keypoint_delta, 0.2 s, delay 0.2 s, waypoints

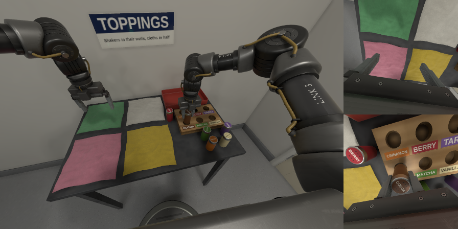R 91 473 453, 0 100 0, 97 0 23, 41. L -343 363 397, 0 100 0, 99 0 15, 110. Base. Head -9 46. Camera 568, 0 72 70, 100 0 0

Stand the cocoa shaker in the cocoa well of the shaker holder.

R501516500508500502488500498 L499501499 B500500499
